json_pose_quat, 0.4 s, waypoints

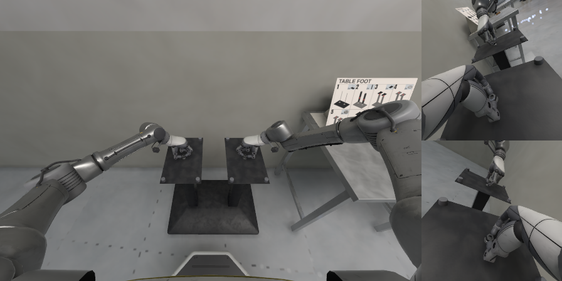R 632 -185 721, -10 8 -99, 35 94 4, 8, tips 17 34 121, 18 68 123, 7 48 68, -11 47 60. L 631 147 718, -10 -8 -99, -34 94 -4, 9, tips 17 -33 122, 18 -67 124, 7 -49 67, -11 -47 60. Base. Head 0 48. Camera 135 0 1403, 67 0 -75, 0 -100 0
{"right": {"position": [0.632, -0.185, 0.721], "rotation": [0.054, -0.176, -0.982, -0.032], "gripper": 0.008, "thumb": [0.017, 0.034, 0.121], "index": [0.018, 0.068, 0.123], "middle": [0.007, 0.048, 0.068], "ring": [-0.011, 0.047, 0.060]}, "left": {"position": [0.631, 0.147, 0.718], "rotation": [0.055, 0.171, -0.983, 0.032], "gripper": 0.009, "thumb": [0.017, -0.033, 0.122], "index": [0.018, -0.067, 0.124], "middle": [0.007, -0.049, 0.067], "ring": [-0.011, -0.047, 0.060]}, "base": [0.000, 0.000, 0.000], "head": [0.001, 0.837]}

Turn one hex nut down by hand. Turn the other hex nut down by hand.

{"right": {"position": [0.632, -0.186, 0.721], "gripper": 0.014, "thumb": [0.016, 0.030, 0.122], "index": [0.017, 0.072, 0.123], "middle": [0.007, 0.048, 0.078], "ring": [-0.011, 0.043, 0.070]}, "left": {"position": [0.630, 0.147, 0.719], "gripper": 0.013, "thumb": [0.016, -0.030, 0.122], "index": [0.018, -0.071, 0.124], "middle": [0.007, -0.048, 0.074], "ring": [-0.011, -0.045, 0.066]}, "head": [-0.001, 0.836]}
